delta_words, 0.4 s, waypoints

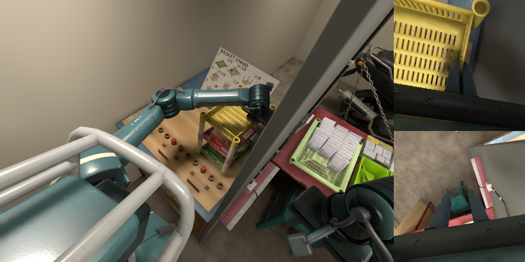R 232 425 54, 0 100 0, -59 0 81, 32. L 276 586 478, 32 90 29, 69 -1 -72, 3. Base. Camera 897, 4 82 58, 100 -5 0

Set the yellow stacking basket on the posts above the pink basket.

R right 0 L left 1 down 5 tipleft 1 close 2 B500500500
